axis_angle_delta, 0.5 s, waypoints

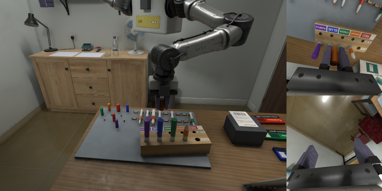R 565 -312 1305, 0 0 -100, 0 100 0, 94. L 503 474 974, 0 0 -100, -74 68 0, 19. Camera 911 791 1279, -62 -63 -47, -71 70 0

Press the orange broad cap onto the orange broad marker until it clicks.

right position: 0.0 0.0 0.0
left position: -2.7 9.3 -0.8; rotation: 0.54 -0.63 0.55 0.1; gripper: 0.9
